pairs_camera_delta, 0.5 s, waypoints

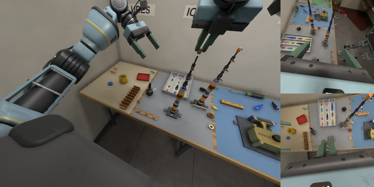R 199 -151 305, 13 34 93, 95 23 -22, 11. L 46 -194 422, 64 76 14, -57 59 -56, 109. Base. Head 26 46. Camera 505, 0 -70 -72

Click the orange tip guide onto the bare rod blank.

R: position x=+0 y=+2 z=+0 rotation rx=+0.4 ry=+0.0 rz=+0.0 grip=-4 | L: position x=+0 y=+0 z=+0 | base forward=+0 left=+0 turn_left=+0.0
